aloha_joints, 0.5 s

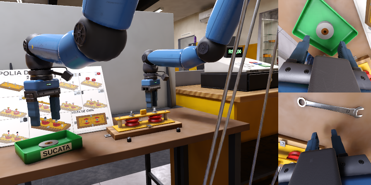R joints 8 21 74 0 -95 -16, 556 -285 69, 0 1 -100, 13 -99 -1, 32. L joints -1 24 76 0 -100 23, 579 205 103, 0 0 -100, 37 -93 0, 70. Torso joints 764. Base. Camera -65 460 245, 68 -72 -12, -73 -68 -5
[-0.021, 0.416, 1.320, -0.001, -1.740, 0.395, 0.74, 0.148, 0.361, 1.297, 0.008, -1.663, -0.280, 0.34, 0.764, 0.000, 0.000, 0.000]

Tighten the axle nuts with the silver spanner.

[-0.021, 0.416, 1.320, -0.001, -1.740, 0.395, 0.74, 0.212, 0.524, 0.990, 0.003, -1.517, -1.405, 0.34, 0.764, 0.000, 0.000, 0.000]
